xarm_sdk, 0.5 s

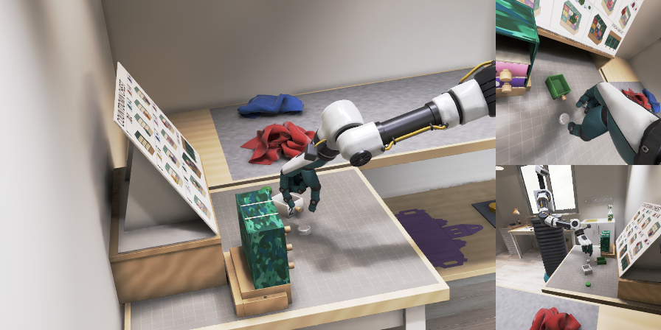R 348 -748 72, 0 0 -100, 43 -90 0, 21, tips 15 22 124, 15 72 125, 6 43 74, -10 40 66, -21 39 60. Base. Camera 1087 416 772, -43 -81 -40, -85 51 -11
arm.set_servo_cartesian([348.1, -747.8, 72.4, 179.9, 0.1, 25.5])
arm.set_gripper_position(187)
arm.move_thumb(15.3, 21.7, 124.2)
arm.move_index(15.3, 72.1, 125.2)
arm.move_middle(6.2, 43.5, 74.1)
arm.move_ring(-9.5, 40.3, 66.1)
arm.move_little(-21.5, 39.1, 59.6)
base.move(0.0, 0.0, 0.0)

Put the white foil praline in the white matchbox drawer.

arm.set_servo_cartesian([349.6, -747.5, 21.6, 180.2, -0.1, 25.7])
arm.set_gripper_position(193)
arm.move_thumb(15.4, 21.4, 124.2)
arm.move_index(15.3, 71.9, 124.8)
arm.move_middle(6.2, 43.5, 74.3)
arm.move_ring(-9.5, 40.4, 66.2)
arm.move_little(-21.2, 39.2, 59.5)
base.move(0.1, -0.1, 0.0)
